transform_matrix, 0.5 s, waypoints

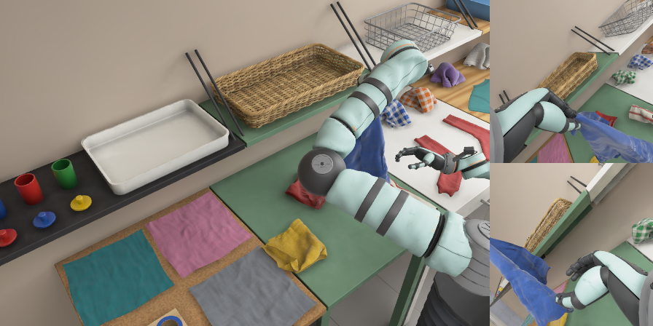R 454 -117 205, 14 99 5, 99 -14 0, 34, tips 12 16 105, 18 62 106, 3 62 105. L 499 39 442, 4 -14 -99, -99 9 -5, 0, tips 11 -34 105, 17 -40 105, 4 -41 105. Base. Camera -71 796 1028, 64 -42 -65, -58 -81 -4
right matrix: -0.011 0.990 0.144 0.454 -0.048 -0.144 0.988 -0.117 0.999 0.004 0.049 0.205; gripper: 0.034; thumb: 0.012 0.016 0.105; index: 0.018 0.062 0.106; middle: 0.003 0.062 0.105
left matrix: -0.098 -0.995 0.037 0.499 -0.985 0.091 -0.144 0.039 0.139 -0.050 -0.989 0.442; gripper: 0.000; thumb: 0.011 -0.034 0.105; index: 0.017 -0.040 0.105; middle: 0.004 -0.041 0.105
base: 0.000 0.000 0.000

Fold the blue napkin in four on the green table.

right gripper: 0.035; thumb: 0.013 0.015 0.105; index: 0.018 0.063 0.105; middle: 0.003 0.063 0.105
left matrix: -0.098 -0.994 0.037 0.499 -0.985 0.092 -0.143 0.039 0.139 -0.050 -0.989 0.442; thumb: 0.015 -0.055 0.097; index: 0.016 -0.026 0.098; middle: 0.004 -0.035 0.102
